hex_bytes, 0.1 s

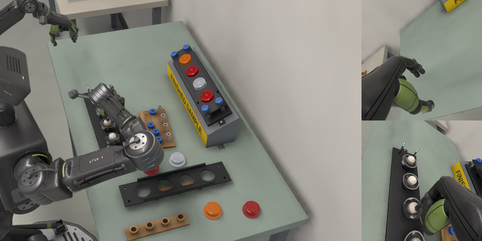R -201 1187 1224, -1 100 0, 14 0 99, 0, tips 21 44 80, 18 42 122, 6 44 74, -10 40 66, -22 39 60. L -417 1127 1599, 1 100 1, -88 1 -47, 62, tips 15 -8 124, 24 -85 125, 7 -85 125, -10 -40 66, -21 -39 60. Base. Camera 1261, 3 70 72, 100 -5 0

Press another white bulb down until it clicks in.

849899778800800800FFF8008008008008008008008008008008008008008008007FC7F78068008008005A0800800800800800800800800800800800800800800800800800800
